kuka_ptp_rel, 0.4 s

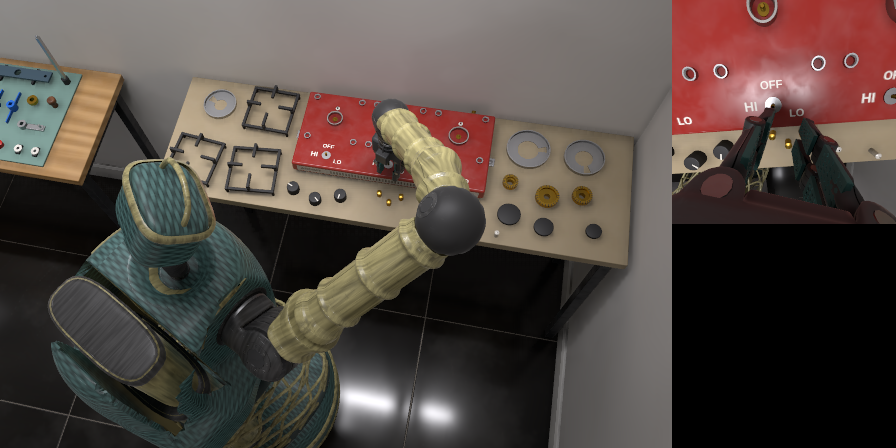R joints 144 25 34 120 -51 -52 50, 618 -113 917, 0 0 -100, 11 -99 0, 34. Torso joints 507. Base. Camera -60 -636 2482, 27 31 -91, 63 -77 -8

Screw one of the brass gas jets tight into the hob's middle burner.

PTP_REL {A1 -3.03, A2 7.95, A3 5.08, A4 5.19, A5 -9.29, A6 -4.93, A7 -34.99}
